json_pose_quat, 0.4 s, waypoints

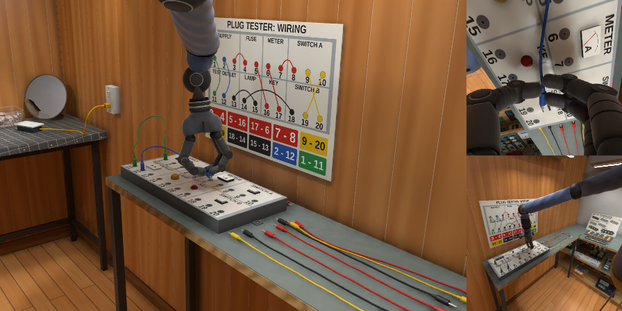R 817 2 88, 4 -16 -99, 98 -17 6, 1, tips 0 -14 159, 15 6 160, -15 12 160. Base. Camera 244 -1148 546, 47 83 -30, 87 -49 1
{"arm": {"position": [0.817, 0.002, 0.088], "rotation": [0.072, 0.764, 0.641, -0.037], "gripper": 0.001, "thumb": [0.000, -0.014, 0.159], "index": [0.015, 0.006, 0.160], "middle": [-0.015, 0.012, 0.160]}, "base": [0.000, 0.000, 0.000]}

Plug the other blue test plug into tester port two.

{"arm": {"position": [0.817, 0.002, 0.056], "rotation": [0.074, 0.764, 0.640, -0.032], "gripper": 0.000, "thumb": [0.000, -0.012, 0.157], "index": [0.015, 0.004, 0.158], "middle": [-0.015, 0.010, 0.159]}}
